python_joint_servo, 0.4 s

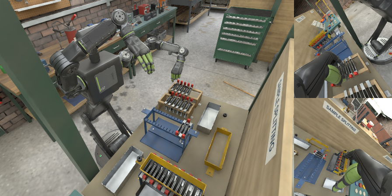R joints 143 11 -89 73 -76 98 -116, 427 9 624, 0 0 -100, 100 0 0, 96, tips 15 -12 123, 21 106 124, 4 106 125, -13 107 122, -28 104 102. L joints 58 92 -58 92 128 -85 -82, 343 454 255, -1 -1 -100, -16 99 0, 14, tips 15 -26 125, 15 -68 126, 6 -43 74, -10 -40 66, -21 -39 60. Torso joints 453. Base. Camera 892 -489 1024, -50 55 -67, 77 64 -5
right.servo_j([2.490, 0.191, -1.557, 1.281, -1.331, 1.708, -2.032])
right.gripper.move(0.096)
right.move_thumb(0.015, -0.012, 0.123)
right.move_index(0.021, 0.106, 0.124)
right.move_middle(0.004, 0.106, 0.125)
right.move_ring(-0.013, 0.107, 0.122)
right.move_little(-0.028, 0.104, 0.102)
left.servo_j([1.018, 1.609, -1.020, 1.599, 2.233, -1.486, -1.440])
left.gripper.move(0.014)
left.move_thumb(0.015, -0.026, 0.125)
left.move_index(0.015, -0.068, 0.126)
left.move_middle(0.006, -0.043, 0.074)
left.move_ring(-0.010, -0.040, 0.066)
left.move_little(-0.021, -0.039, 0.060)
torso.move(0.453)
base.move(0.000, 0.000, 0.000)

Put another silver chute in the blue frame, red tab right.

left.servo_j([1.019, 1.589, -1.011, 1.614, 2.221, -1.499, -1.447])
left.gripper.move(0.015)
left.move_thumb(0.015, -0.026, 0.124)
left.move_index(0.015, -0.068, 0.125)
left.move_middle(0.006, -0.044, 0.074)
left.move_little(-0.021, -0.039, 0.059)
